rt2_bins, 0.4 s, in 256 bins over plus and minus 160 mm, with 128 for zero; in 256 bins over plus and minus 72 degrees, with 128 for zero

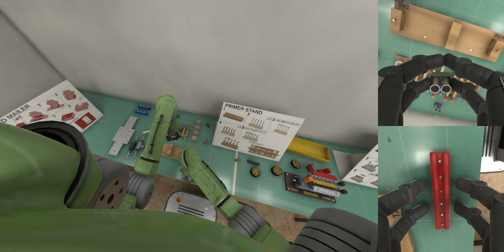R 280 66 15, 0 -1 -100, -100 5 0, 34, tips 18 -25 146, 18 25 146, -18 25 146, -18 -25 146. L 402 190 191, -1 1 -100, -25 97 1, 0, tips 19 9 142, 18 -3 141, -18 -18 145, -18 17 146. Base. Camera 98 18 848, 50 13 -85, 26 -97 0

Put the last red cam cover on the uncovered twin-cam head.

0 128 128 128 128 128 128 185 128 128 128 128 128 128 128 128 128 128 128 128 128 128 128 128 128 128 219 128 139 133 128 112 135 128 113 135 128 143 135 128 128 128
